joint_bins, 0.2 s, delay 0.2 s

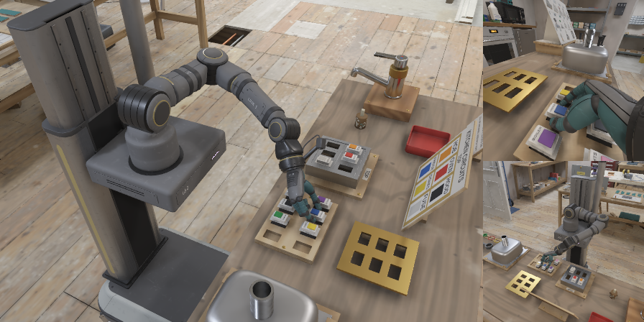R joints -88 90 -79 119 67 33 90, 508 23 39, 64 -1 -77, 0 -100 0, 16, tips 13 19 104, 13 60 105, 6 36 62. Torso joints 473. Base. Camera 671 -627 787, -36 66 -66, 89 45 -4

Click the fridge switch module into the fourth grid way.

128 128 128 128 128 128 128 0 128 129 128 128 126 128 128 128 128 128 128 128 128
